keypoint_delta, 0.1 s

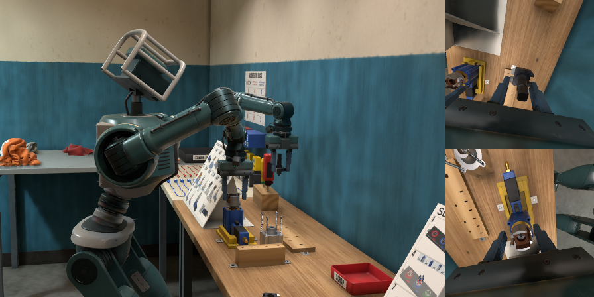R 47 406 1722, 0 100 0, -97 0 -24, 56. L 215 334 1863, -1 100 1, 97 0 24, 42. Base. Camera 548, 0 14 99, 100 -2 0

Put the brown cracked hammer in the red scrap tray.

R500510500500500500500500500 L500499500490501498509501502 B500500500
